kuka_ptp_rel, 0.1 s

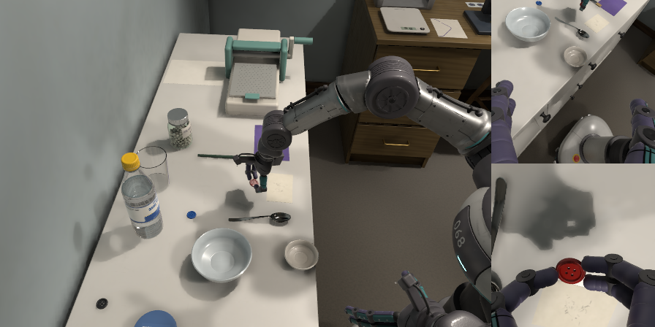R joints 122 7 0 72 -6 -35 65, 466 -231 43, 26 -3 -97, 37 -92 12, 16, tips 0 -16 84, 8 11 85, -8 11 85. L joints 142 74 62 138 114 44 -78, 274 110 211, 38 -67 -63, -80 -58 13, 83, tips 0 50 96, 8 -49 97, -8 -49 97. Torso joints 244. Camera 444 376 726, 4 -70 -71, -100 -7 1

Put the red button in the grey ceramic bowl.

R: PTP_REL {A1 2.00, A2 -2.70, A3 0.58, A4 2.65, A5 0.79, A6 4.49, A7 1.89}
R: GRIP(1.3)
L: PTP_REL {A1 -0.01, A2 -0.06, A3 0.00, A4 -0.01, A5 -0.02, A6 -0.03, A7 0.04}
